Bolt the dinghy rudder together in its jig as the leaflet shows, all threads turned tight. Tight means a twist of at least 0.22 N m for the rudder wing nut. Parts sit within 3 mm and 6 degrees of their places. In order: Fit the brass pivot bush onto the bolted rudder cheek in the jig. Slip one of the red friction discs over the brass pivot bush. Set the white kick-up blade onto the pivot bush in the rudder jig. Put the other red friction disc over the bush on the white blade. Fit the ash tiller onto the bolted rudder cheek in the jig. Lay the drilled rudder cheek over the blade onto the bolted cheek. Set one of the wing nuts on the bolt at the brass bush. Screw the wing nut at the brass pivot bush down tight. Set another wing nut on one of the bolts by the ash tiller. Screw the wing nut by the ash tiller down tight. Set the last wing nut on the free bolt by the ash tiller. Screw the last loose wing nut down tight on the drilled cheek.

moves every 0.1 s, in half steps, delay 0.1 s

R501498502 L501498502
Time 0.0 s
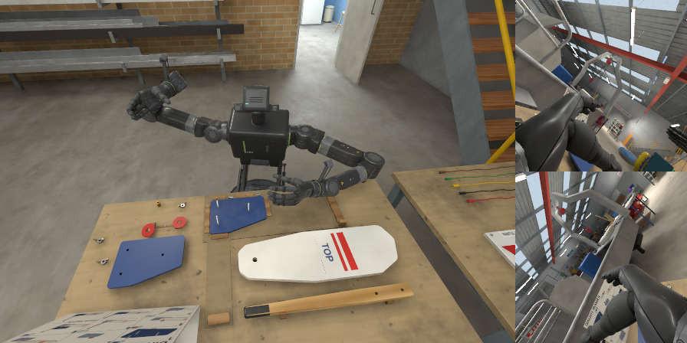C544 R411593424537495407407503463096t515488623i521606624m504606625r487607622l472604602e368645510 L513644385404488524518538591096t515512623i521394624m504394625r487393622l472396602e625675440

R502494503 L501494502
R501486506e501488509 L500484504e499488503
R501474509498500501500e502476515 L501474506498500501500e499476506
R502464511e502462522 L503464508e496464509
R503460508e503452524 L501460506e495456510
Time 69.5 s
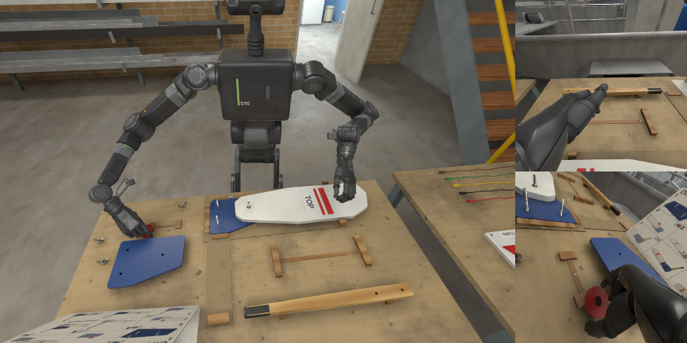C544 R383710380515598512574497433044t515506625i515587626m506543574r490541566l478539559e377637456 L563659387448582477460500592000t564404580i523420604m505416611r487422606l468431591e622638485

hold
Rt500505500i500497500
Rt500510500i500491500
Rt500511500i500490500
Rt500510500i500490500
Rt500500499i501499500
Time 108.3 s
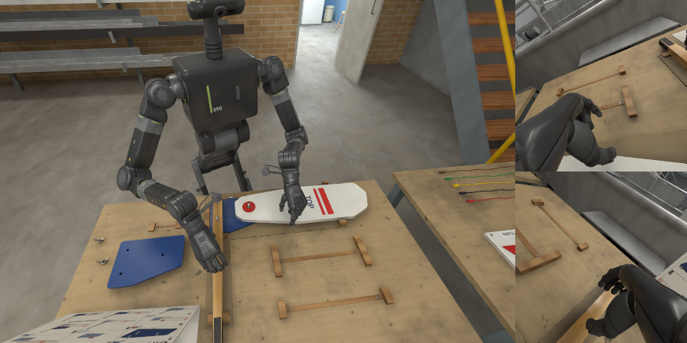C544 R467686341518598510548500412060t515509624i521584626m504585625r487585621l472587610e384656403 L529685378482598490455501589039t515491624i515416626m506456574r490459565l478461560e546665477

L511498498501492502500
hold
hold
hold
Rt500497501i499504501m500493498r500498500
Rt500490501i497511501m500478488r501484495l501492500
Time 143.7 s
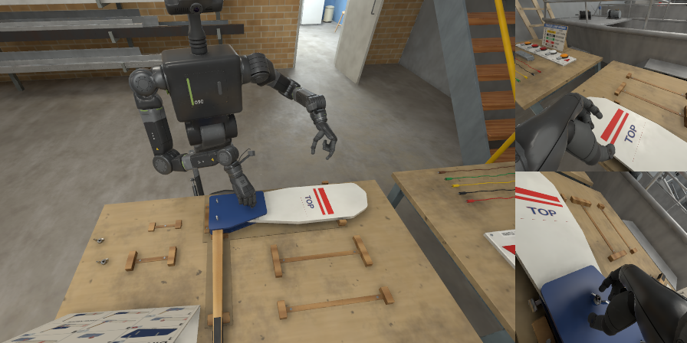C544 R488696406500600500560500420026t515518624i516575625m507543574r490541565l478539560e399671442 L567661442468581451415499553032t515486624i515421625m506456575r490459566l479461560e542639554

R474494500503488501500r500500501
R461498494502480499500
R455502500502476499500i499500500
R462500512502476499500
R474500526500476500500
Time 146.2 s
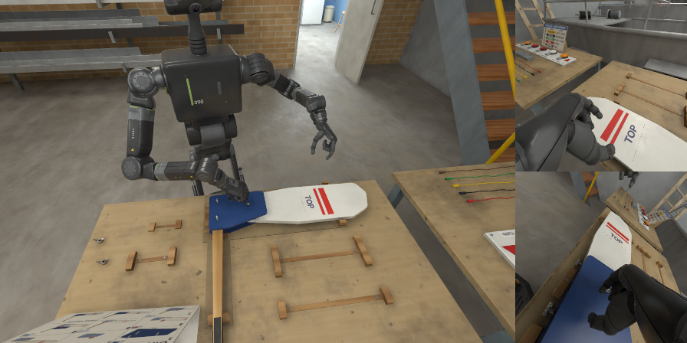C544 R481695409500600501599500510024t515518624i515571625m507543574r490540566l478539560e382659419 L567661442468581451415499553032t515486624i515421625m506456575r490459566l479461560e542639554

R537500480500476500500i501503501
R527500464500476500500i501505501
R515500456500476500500i500506501
R498498452500478500500i499506500
R483498454502478499500
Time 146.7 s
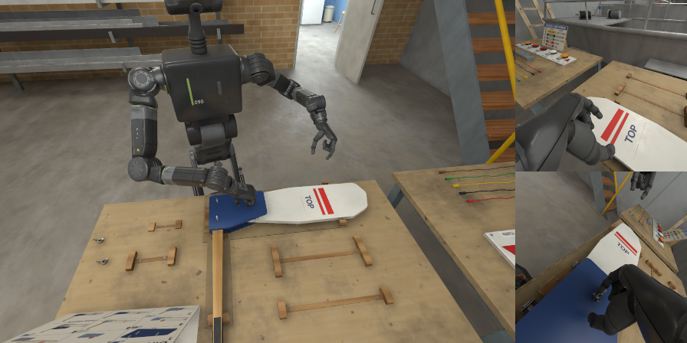C544 R487695402499600501595500532026t515518624i516576626m507543574r490540566l478539560e391654412 L568661443468581451415499553032t515486624i515421625m506456575r490459566l479461560e542639554

R471500464500476500500
R467500478500480500500i499498500
R476500489500488500500i499496500
R487500494i500494500
Ri500492500
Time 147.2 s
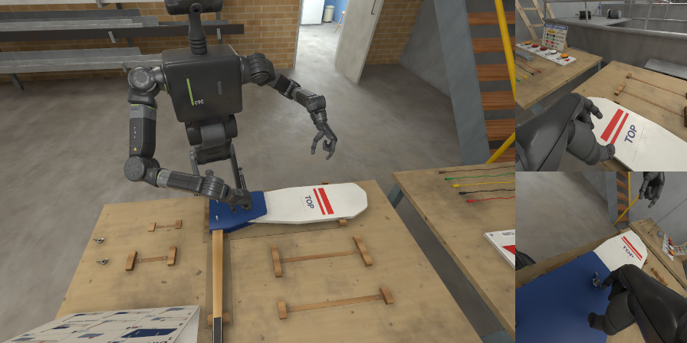C544 R482695397500600501589499545029t515518624i514581625m507543574r490540566l478539560e390651410 L567661442468581451415499553032t515486624i515421625m506456575r490459566l479461560e542639554

Ri501492500
Ri501492500
R494500499
R483500503498492501500
R471500511498484501500i501496499
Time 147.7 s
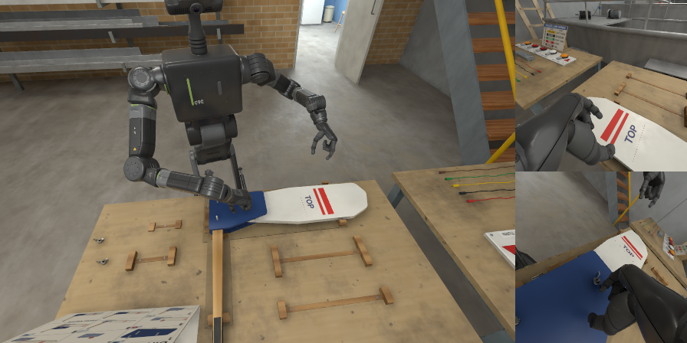C544 R481696397500600500589500546026t515518624i514575626m507543574r490540566l478539560e389651409 L568661442468581451415499553032t515486624i515421625m506456575r490459566l479461560e542639554

R475500520498478501500
R486500530500476500500
R506500532500474500500i501500500
R521500530500476500500i501502500
R535500518500484500500i500505501
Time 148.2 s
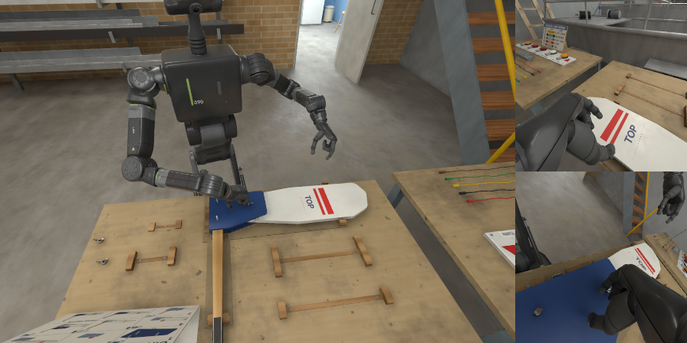C544 R479696404499600499577501564022t515518624i516568624m507543574r490540566l478539560e390651409 L567661442468581451415499553032t515486624i515421625m506456575r490459566l479461560e542639554

R541498505502492499500i499507501
R540498489i499506501
R530500477
R517500466
R503498460
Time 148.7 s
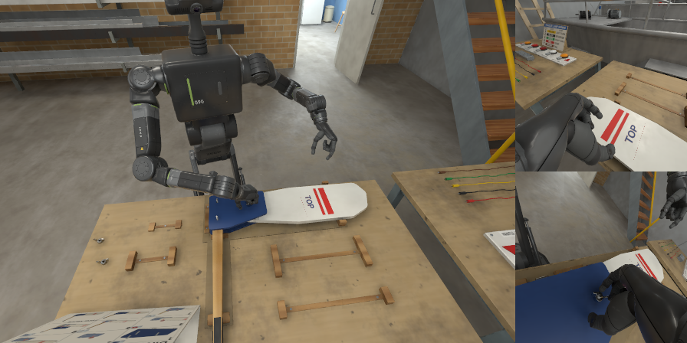C544 R488696401499600500575500567026t515518624i515576626m507543574r490540566l478539560e400649408 L568661442468581451415499553032t515486624i515421625m506456575r490459566l479461560e542639554

R488498462i500499500
R474500469
R463500478i499495499
R458500493i500493499
R461500513i500493499
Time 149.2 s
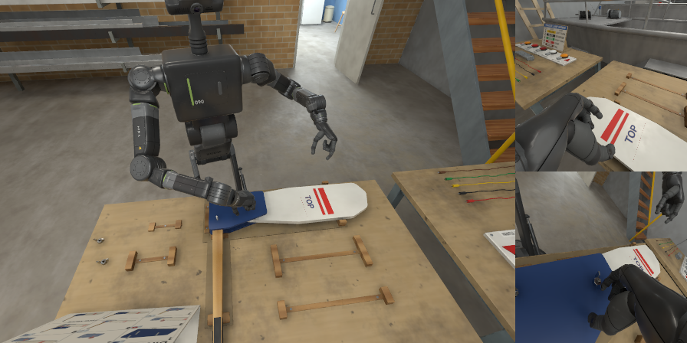C544 R482696395500600500575500566027t515518624i514578625m507543574r490540566l478539560e396648407 L568661442468581451415499553032t515486624i515421625m506456575r490459566l479461560e542639554

R468500527i501494500
R484500536
R501500539
R517500534i501501500
R528500525i500503500
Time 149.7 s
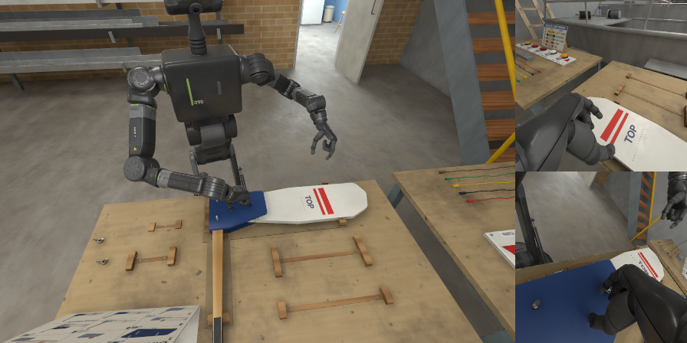C544 R480696403500600500575500566023t515518624i515570625m507543574r490540566l478539560e391651409 L567661442468581451415499553032t515486624i515421625m506456575r490459566l479461560e542639554

R537500510i500505500
R538500493i500506501
R531500478i500507501
R521500466i499506501
R505498459i498505500
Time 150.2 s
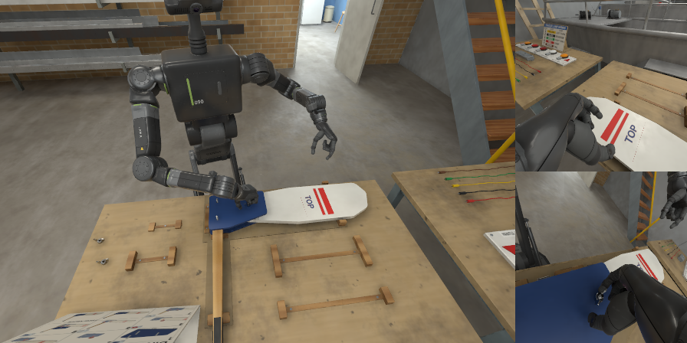C544 R488696402499600500574500567026t515518624i516576626m507543574r490540566l478539560e400650408 L567661443468581451415499553032t515486624i515421625m506456575r490459566l479461560e542639554

R490498457
R473498465
R462500477i499496500
R459500495i500493500
R461500510i501492500
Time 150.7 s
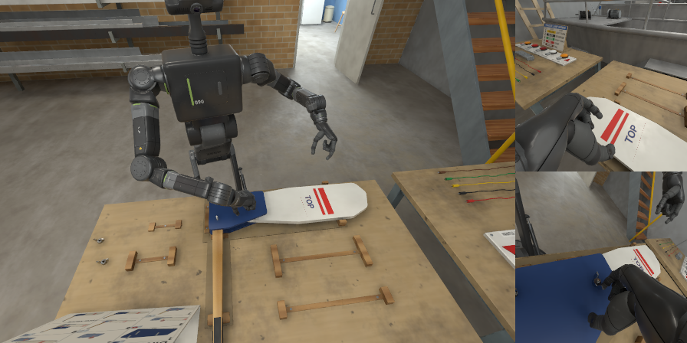C544 R483696396500600500575500567029t515518624i513582626m507543574r490540566l478539560e396649407 L568661442468581451415499553032t515486624i515421625m506456575r490459566l479461560e542639554

R472500515i502491500
Ri502493500
R499488506501498502500e499492491
R507472507500492500500e510484486
R521472515500480500500
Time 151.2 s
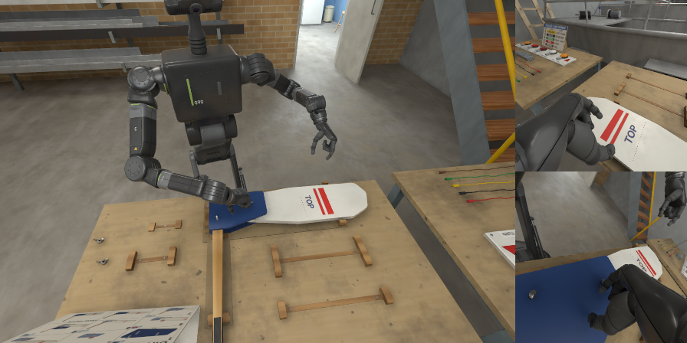C544 R480694398499600500573501568024t515518624i515572625m507543574r490540566l478539560e393648406 L567661442468581451415499553032t515486624i515421625m506456575r490459566l479461560e542639554

R534486524500468500500i500502500
R540498530500462500500i500503500
R540498530500462500500
R524498520500474500500
R510498508
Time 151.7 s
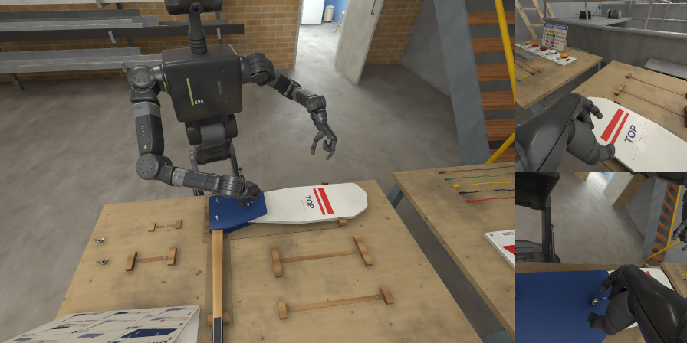C544 R489692405499600499551501586026t515518624i515575626m507543574r490540566l478539560e407645405 L568661442468581451415499553032t515486624i515421625m506456575r490459566l479461560e542639554

hold
hold
R499502498t500502500i500498500
R500508500t500507500i500492500
R500512500t500506500i500494500
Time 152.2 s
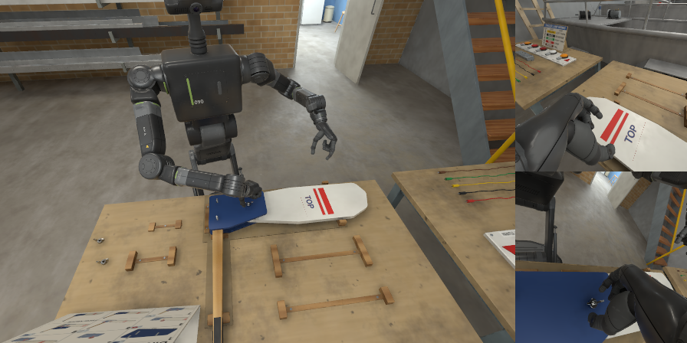C544 R489693405500600500551501586022t516520624i515572626m507543574r490540566l478539560e407645406 L567661442468581451415499553032t515486624i515421625m506456575r490459566l479461560e542639554

R500512500t500506499i500495499m500500499r500500499l501500499
R499512498502500499500t500501500i500498500m499500500r500499500l501500500
R499510498t500503500i500495500
R499506498i499496500m500500501
Rt500504500i500497500
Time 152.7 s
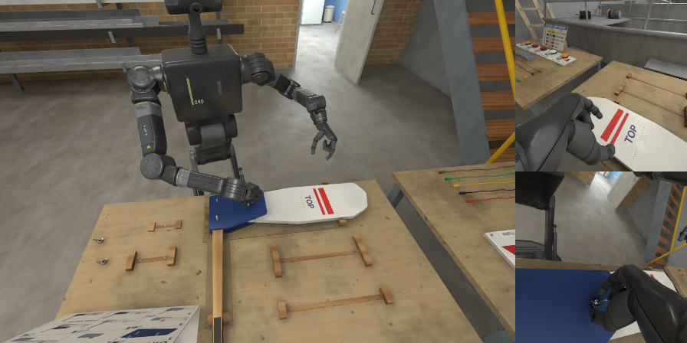C544 R489696405500600500551500586012t516526624i515565625m506543574r490540566l479539560e408646407 L567661442468581451415499553032t515486624i515421625m506456575r490459566l479461560e542639554

Rt499501500i500498500r500501500
Rt500505499i501494499m500500498r500501498l500500498
Rt499500500i500499500m500501500r500501500l499500500
Rt500504499i500496499m500500499r500500499l500500499
Rt499500501i499503501m500500501r500500501l500500501
R497498499
Rt500499501
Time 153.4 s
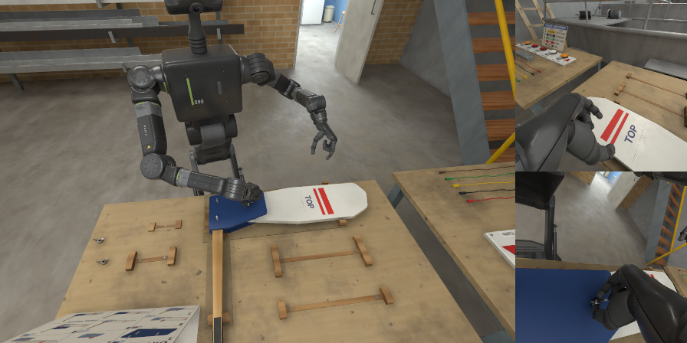C544 R489696405500600500551500586008t515530625i515563626m507543574r490540566l478539560e408646407 L568661442468581451415499553032t515486624i515421625m506456575r490459566l479461560e542639554

Ri500501500
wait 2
Re499490491
Re495474477
Re493462466
Re495458465
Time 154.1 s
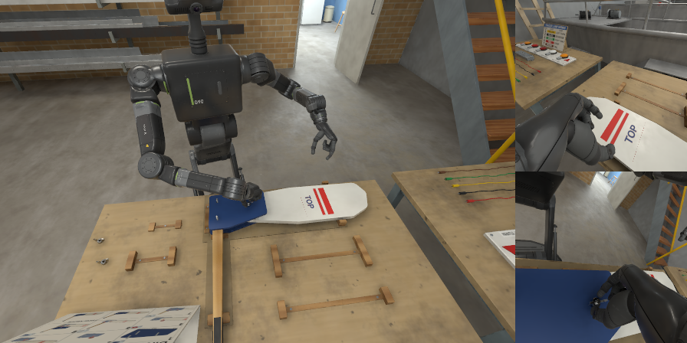C544 R489696405500600500551500586008t515530625i515563626m506543574r490540566l478539560e407642403 L568661442468581451415499553032t515486624i515421625m506456575r490459566l479461560e542639554

Re497456469
Re501452471
Re504452472
R499498498500514500500e492462476
R497498499500540500500
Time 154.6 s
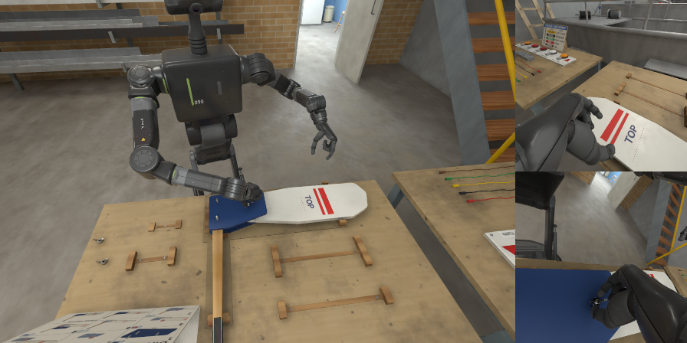C544 R489696405500600500554500584008t515530625i515563626m506543574r490540566l478539560e406630395 L568661442468581451415499553032t515486624i515421625m506456575r490459566l479461560e542639554

R497498499500562500500
R496500500502572499500e444496493
R497500499499572498500
R499498498499572498500
R500498500500572500500
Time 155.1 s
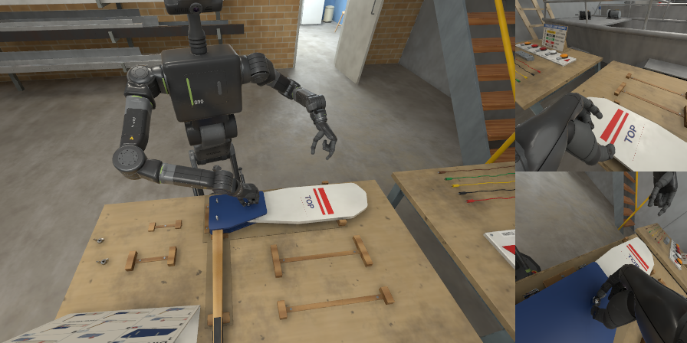C544 R489696405499600500592501540009t514530625i515564626m506543574r490540566l478539560e393628393 L567661442468581451415499553032t515486624i515421625m506456575r490459566l479461560e542639554

R500498500502572499500
R500498500500572500500t501500499
R499500498500574500500i499500499
R499498498499574498500
R499498498499574498500
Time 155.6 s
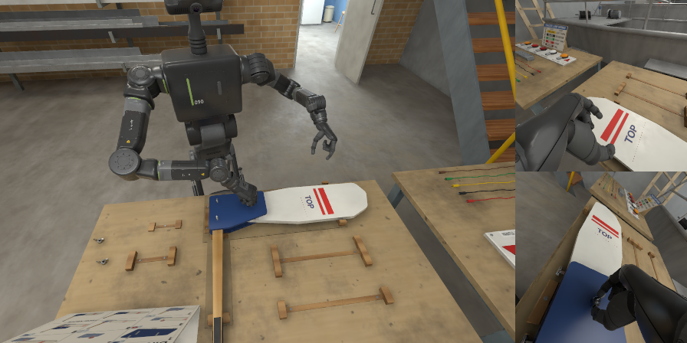C544 R489696405500600501597500477009t514529624i515564625m507543574r490540566l478539560e388637398 L567661442468581451415499553032t515486624i515421625m506456575r490459566l479461560e542639554

R501498497500574500500
R501498497498574501500t501504499i501496499m500500499r500500499l501500499
R499498498498572501500t501505499i501495499m500500497r500500497l501500497
R499498498498572501500e546538535
R499500498500574500500m500500497r500500497l500500497e555526527
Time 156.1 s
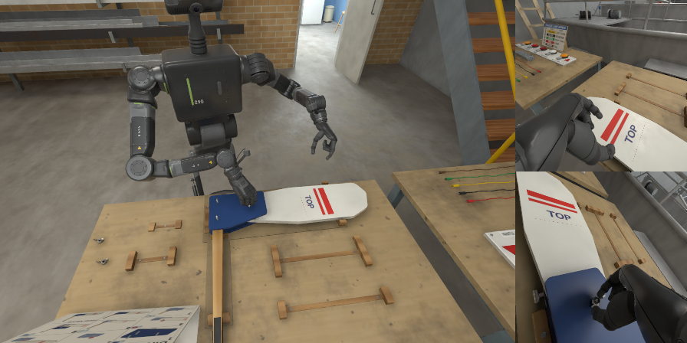C544 R489696405500600501563500422006t515531623i516562625m507544572r490540564l479539557e395650409 L568661442468581451415499553032t515486624i515421625m506456575r490459566l479461560e542639554

R499500498498572501500m500500497r500500497l500500498
R497500499498572501500m500500497l500501498
R497500499500572500500t501503500m500500497r500501498l500501498e563522541
R497500499501572502500m500500497r500501498
R499498498501572502500t501501500e567504532
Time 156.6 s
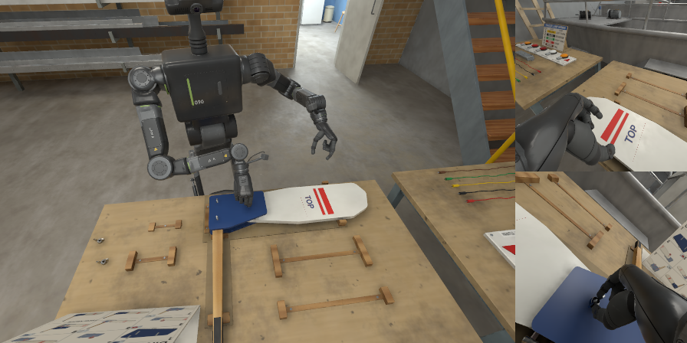C544 R489696405501600500503500400005t515533624i516561624m507544567r490541560l478540554e410656418 L568661442468581451415499553032t515486624i515421625m506456575r490459566l479461560e542639554

R498500501499564503500m500500499e560492517
R499498498498548501500i500499500m500500501e546484502
R502498499500534500500t501500500r500500501l500500501e535472485
R500498500502530499500t501499500m500500502r500500502e537434446
R497500499500532500500i499500500m500500502l501500502e540426442
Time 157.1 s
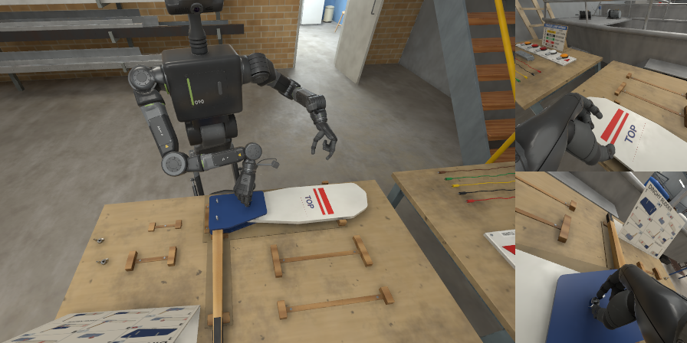C544 R490696406501600500462500408006t514532624i516562625m507544568r490541560l478540555e421649415 L567661442468581451415499553032t515486624i515421625m506456575r490459566l479461560e542639554

R495500496501544502500m500500503r500500502l501499502e547428459
R496498498501558502500r500500502e555434478
R497496499501548502500t501502500e543452490
R497498499500524500500t501502500
R497498499502506499500
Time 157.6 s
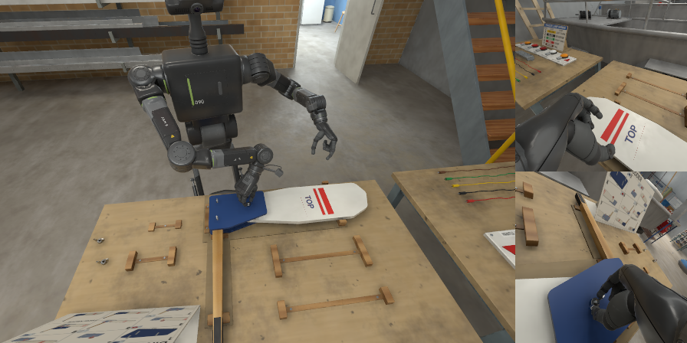C544 R489696405500600499432499427007t514531624i516562625m507544571r490541563l479539557e431636409 L568661442468581451415499553032t515486624i515421625m506456575r490459566l479461560e542639554

hold
Rt502501500
R497498499500488500500t502500500i500501500m499500501l500500501
R498498501500474500500t501498500i499504500m499500502r500500502l500500502
R497498499500464500500t501495500i499507500
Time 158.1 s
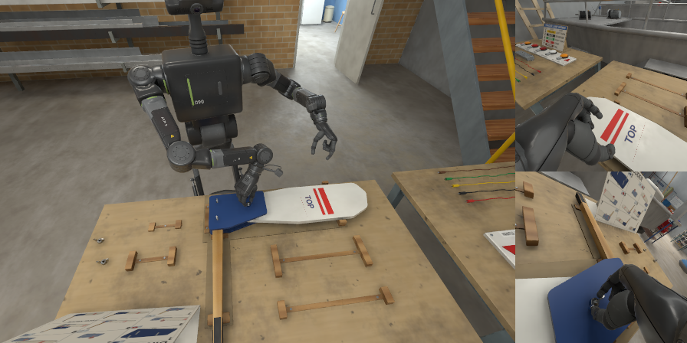C544 R489696405500600500438500422008t515530624i516563625m506544571r490541564l479539558e430636408 L568661442468581451415499553032t515486624i515421625m506456575r490459566l479461560e542639554

R499500498502462499500t500495500m500500502r500500502l500500502
R499494498502472499500i500505500m500500502
R500486500i500502500r500499501e492504498
R499480498e497506502
R499480498500500500500
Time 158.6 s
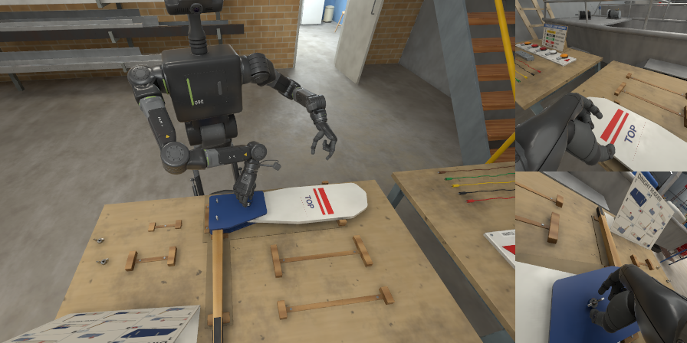C544 R489694405500600501454501411016t515525624i515569625m506544574r490540566l479539559e426635405 L567661442468581451415499553032t515486624i515421625m506456575r490459566l479461560e542639554

R499484498
hold
R499498498500472500500e490484485
R499500498500434500500e470462462
R498498497499408498500
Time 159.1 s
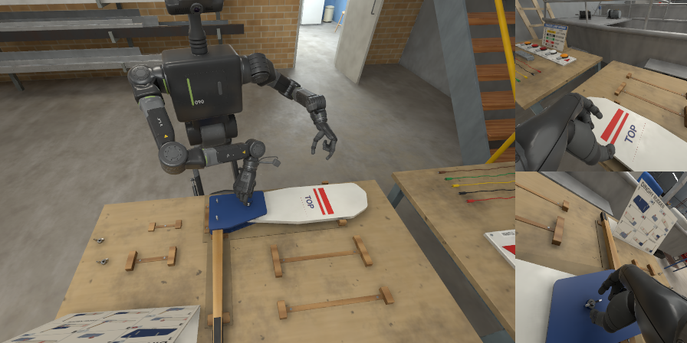C544 R490692405500600500474500403016t515525624i515569625m506544574r490540566l479539559e423631401 L568661442468581451415499553032t515486624i515421625m506456575r490459566l479461560e542639554

R496500498502402499500e442450452
R497500499502402499500
R498498501502402499500e436450462
R498498501501402497500e437446466
R499498498501402497500
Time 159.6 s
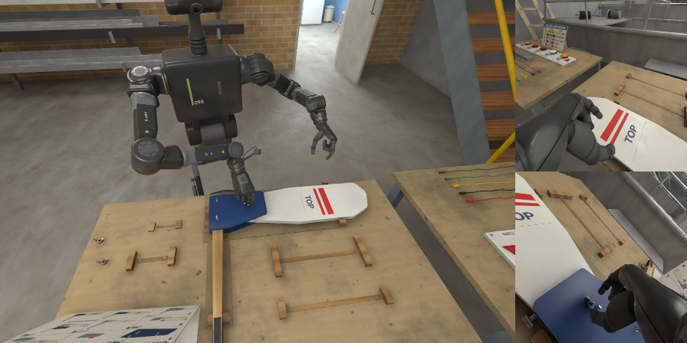C544 R489692405500600500558500419016t515525624i515569625m506544574r490540566l479539559e407618391 L567661442468581451415499553032t515486624i515421625m506456575r490459566l479461560e542639554

R499498498502402499500e452438476
R499498498502402499500e474428481
R499498498502402499500
R500500500503406498500e542394495
R501498497502424496500
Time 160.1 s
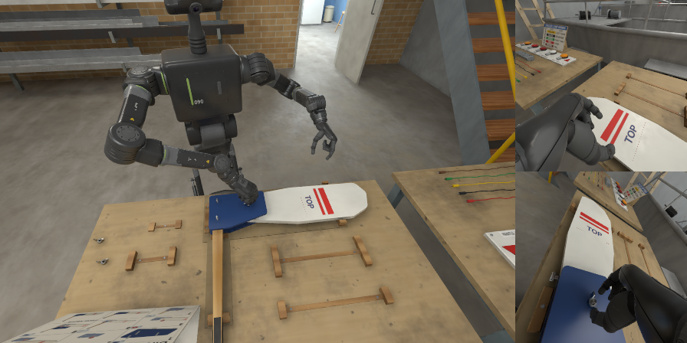C544 R489692406500600501600501492016t515525624i515569625m506544574r490540566l479539559e405598386 L567661442468581451415499553032t515486624i515421625m506456575r490459566l479461560e542639554

R502494492501450497500
R500496496502466499500
R501496497502472499500
R499498498502472499500e544474517
R499498498500472500500
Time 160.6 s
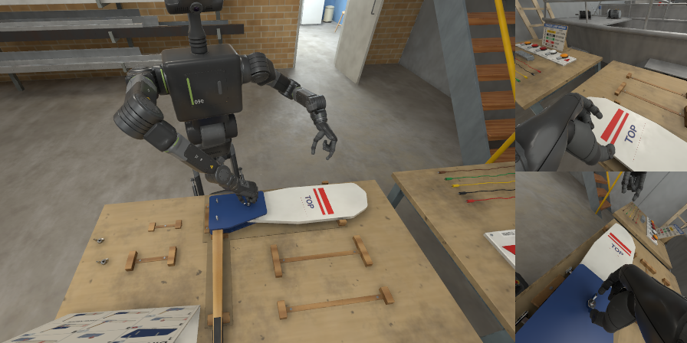C544 R490692405501600501596498527016t515525624i515569625m506544574r490540566l479539559e420582391 L568661442468581451415499553032t515486624i515421625m506456575r490459566l479461560e542639554

R497500499500472500500e519498507
R500498500500458500500e515506505
R498500501500434500500e515526502
R497500499500414500500e515542502 Le500502500
R499500498500404500500e515564502
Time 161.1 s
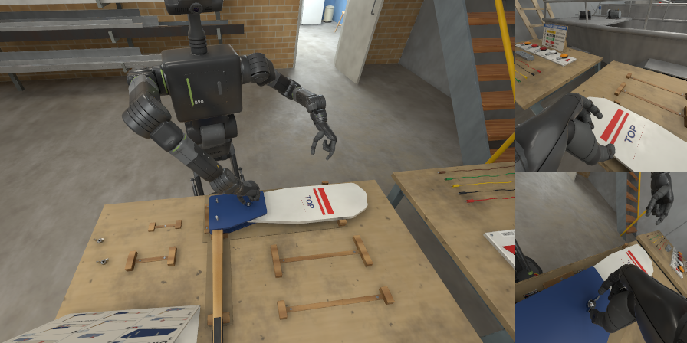C544 R490692405501600502572498569016t515525624i515569625m506544574r490540566l479539559e423586392 L567661442468581451415499553032t515486624i515421625m506456575r490459566l479461560e542639554

R496498498500420500500e513564502
R495500496500456500500
hold
hold
hold
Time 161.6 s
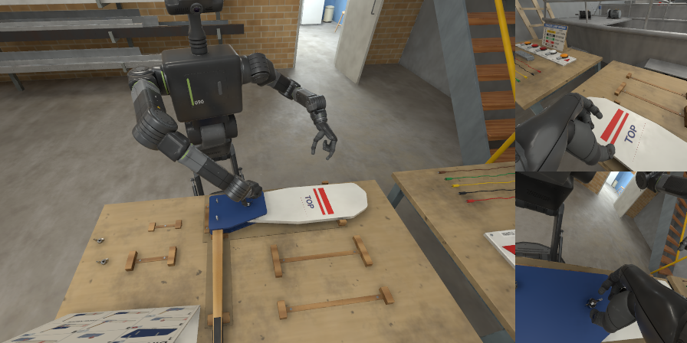C544 R489692405500600502542498591016t515525624i515569625m506544574r490540566l479539559e425594392 L567661442468581451415499553032t515486624i515421625m506456575r490459566l479461560e542639554

hold
R498504501t501505500i500497500
R499510503498500501500e498510501
R499514503t500504500i500497500e496516500
R500512500i500497500e496516500
R498512501497500499500i500499500e497516499
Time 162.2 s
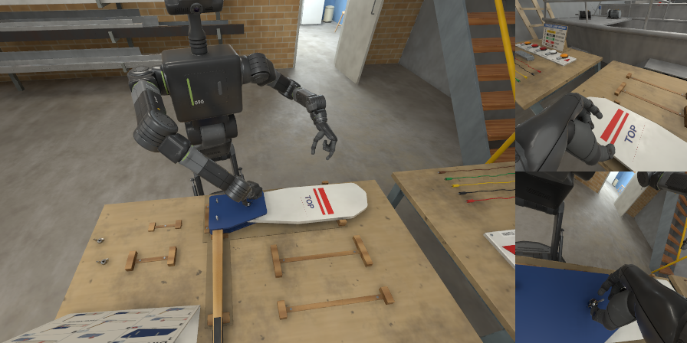C544 R489694405500600501542499591010t515529624i515566625m506544574r490540566l479539559e424597392 L568661442468581451415499553032t515486624i515421625m506456575r490459566l479461560e542639554

R498510501t500505499i500496499m500500498r500501498l500500498
R498506501t500499500i499500500m500500501r499500500l501500500
Rt500503499i500497499m500500499r500500499
Rt500498501i500501501m500500501r500500501l500500501
Rt500501500
R497498499500504500500t500504499i500497499m500500498r500500498l500500498
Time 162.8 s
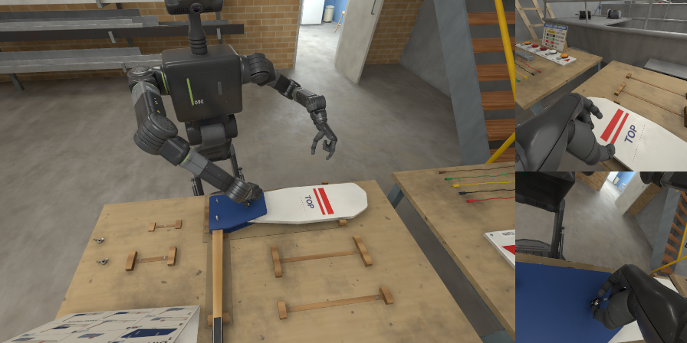C544 R489696405500600500543500591008t515531624i516565625m506543574r490540566l479539559e424599392 L568661442468581451415499553032t515486624i515421625m506456575r490459566l479461560e542639554

R497498499500530500500t500499500i499499500m500500501r500500501l500500501e478494490
R497500499500556500500m500500501r500500501l500500501
R498498501500570500500i500501501
R498498501500572500500t501498501
R498498501499572498500
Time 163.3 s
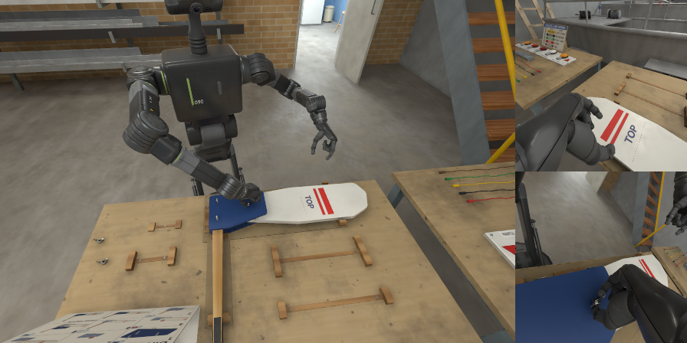C544 R490696405499600500578501563010t512529624i515564626m506543574r490540566l478539560e418594389 L567661442468581451415499553032t515486624i515421625m506456575r490459566l479461560e542639554

R498498501499574498500t504500501
R498498501500574500500
R498498501502574499500t505501500i499499500
R498498501499572498500
R497498499499574498500t506502499e526484512
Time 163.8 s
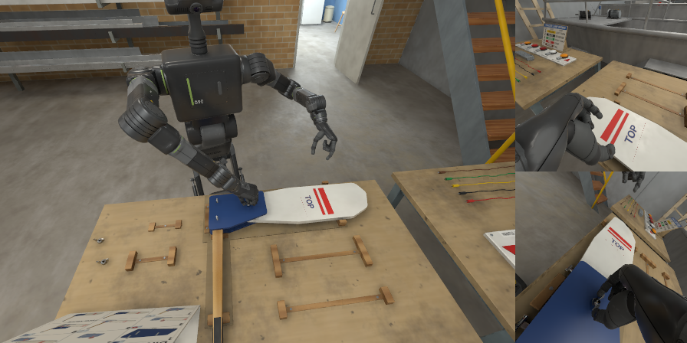C544 R490696405500600500600500504010t512528625i515564626m506543574r490540566l478539560e421585391 L568661442468581451415499553032t515486624i515421625m506456575r490459566l479461560e542639554

R497498499500574500500t507502499i499499499e512510504
R497500499500574500500e491532494
R497498499498574501500t508503500e482552490
R498498501498574501500e480568491
R498498501500574500500t506502500e482588497
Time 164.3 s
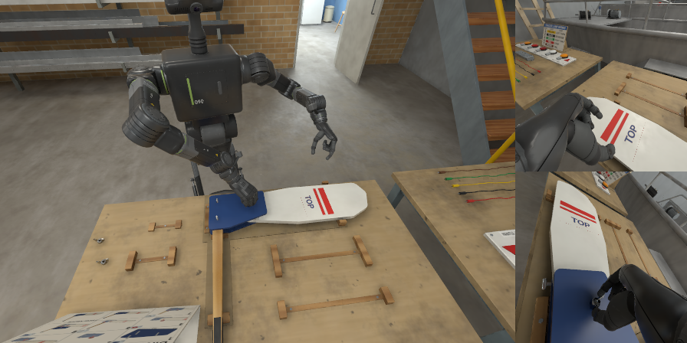C544 R490696405500600500582500442010t513529624i515565625m506544574r490540566l478539560e419594390 L567661442468581451415499553032t515486624i515421625m506456575r490459566l479461560e542639554

R498498501500574500500t504506499i501494499m500500498r500500498l501500498e483598503
R498498501500574500500t504506499m500500497r500500497e490606514
R497498499500570500500m500500497l501500497e498604523
R496500500500556500500t506505499m500500497r500500497
R496500500499538503500t507503500i499495499m500500497r500500497l500500498
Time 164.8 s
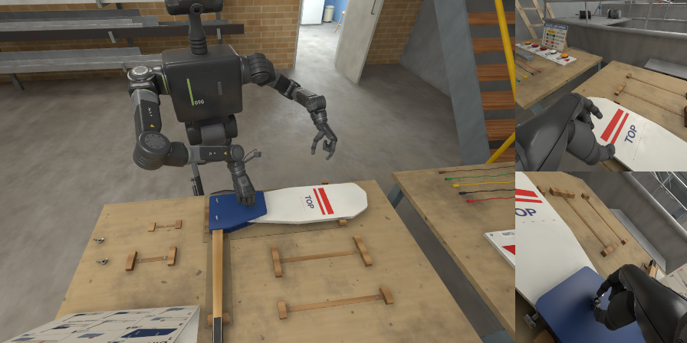C544 R490696405501600500536500407009t508530624i517565626m506544571r490540563l479539557e416617393 L568661442468581451415499553032t515486624i515421625m506456575r490459566l479461560e542639554

R496500500499528503500i499496499r500501498l500501498
R494500499500526500500t507502500i498497499l500501499
R494500499500528500500t508501500m500500501r500500501l500500501
R494500499500528500500m500500502
R496498500500526500500i498498499r500500502l500499502
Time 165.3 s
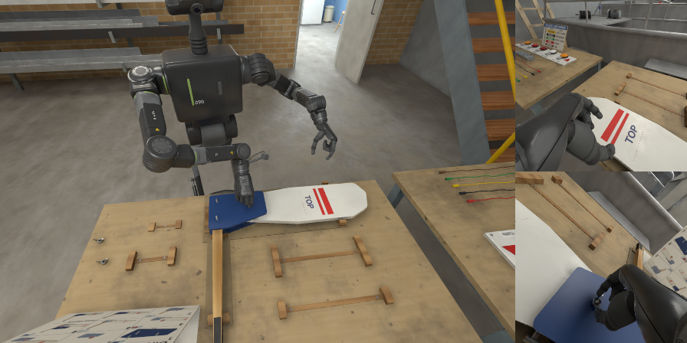C544 R490696405500600500514500401010t507529623i517565626m506544570r490540562l479540556e420622395 L568661442468581451415499553032t515486624i515421625m506456575r490459566l479461560e542639554

R496498500501526502500m500500502
R496498500501528502500t509504500i499497499m500500501
R496498500500528500500t509506500i499494499m500500499r500500499l500501499
R496498500500528500500m500500497r500501498l501501498e509530518
R496498500500528500500m500500497r500500497l501501498
